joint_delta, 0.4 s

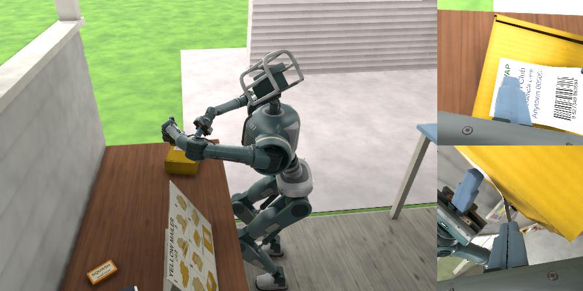R joints 26 72 -38 123 132 -31 57, 408 -138 890, 32 92 -25, -58 -2 -81, 0. L joints 101 10 -107 74 129 -52 -43, 502 -103 873, -5 -56 -82, -100 8 1, 0. Torso joints 264. Base. Camera 197 1347 1839, 5 -83 -56, -100 -6 0

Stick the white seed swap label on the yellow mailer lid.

R502500499500501499505516 L491495496495497503497500 T499 B500500500
